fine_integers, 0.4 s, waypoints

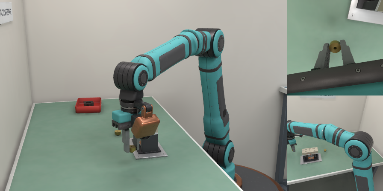R 553 549 931, 1 1 -100, -90 -44 -1, 25. Camera 649 1530 1359, -13 -96 -26, -99 14 0
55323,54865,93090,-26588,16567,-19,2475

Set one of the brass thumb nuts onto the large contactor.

52856,51732,102232,-31330,1526,-77,21
